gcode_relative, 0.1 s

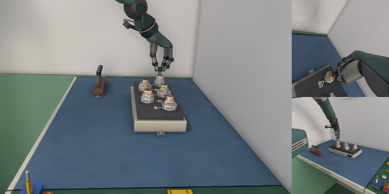R 781 19 125, 0 0 -100, 100 0 0, 9, tips 15 35 125, 23 60 125, 7 59 125. Camera 284 -807 356, 45 83 -34, 89 -46 5

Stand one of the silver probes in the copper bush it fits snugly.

G91 G1 X0.0 Y0.0 Z0.0 A0.0 B0.0 C0.0 S10.1
M100 (thumb) 0.0 -2.1 0.0
M100 (index) 0.1 1.9 -0.1
M100 (middle) 0.0 2.0 0.0
